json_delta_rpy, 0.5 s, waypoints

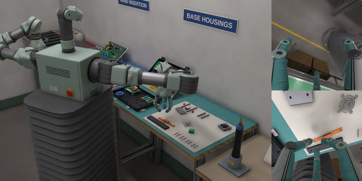R 337 -371 850, 0 0 -100, -97 -24 0, 29, tips 0 -22 147, 20 11 147, -20 12 147. L 219 421 1041, 0 0 -100, 56 -83 0, 142, tips 0 82 147, 71 -41 147, -71 -41 147. Base. Camera -1076 -988 1711, 78 44 -44, 48 -88 -2

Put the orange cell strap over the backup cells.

{"right": {"position": {"x": -32.0, "y": -29.0, "z": -32.0}, "rotation": {"roll": 0.0, "pitch": 0.0, "yaw": -33.6}, "thumb": {"thumb_x": 0.0, "thumb_y": -0.9, "thumb_z": 0.1}, "index": {"index_x": -0.2, "index_y": 0.0, "index_z": 0.0}, "middle": {"middle_x": -0.8, "middle_y": 0.6, "middle_z": 0.0}}, "left": {"position": {"x": -0.2, "y": 0.7, "z": -0.1}, "rotation": {"roll": -0.2, "pitch": -0.2, "yaw": -0.7}}, "base": {"forward": 0.0, "left": -0.1, "turn_left": -0.1}}
